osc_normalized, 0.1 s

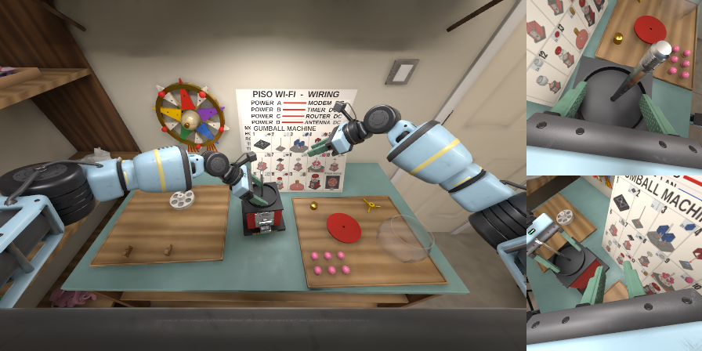R 612 -172 272, 35 63 -70, 87 -49 0, 29. L 527 5 146, 9 -66 -75, -99 -14 0, 84. Base. Head 0 44. Camera 121 0 627, 72 0 -70, 0 -100 0

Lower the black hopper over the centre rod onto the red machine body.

[0.000, 0.000, 0.000, 0.000, 0.000, 0.000, 0.47, 0.000, 0.000, 0.015, 0.000, 0.000, 0.000, -0.61, 0.000, 0.000, 0.000, 0.000, 0.000]
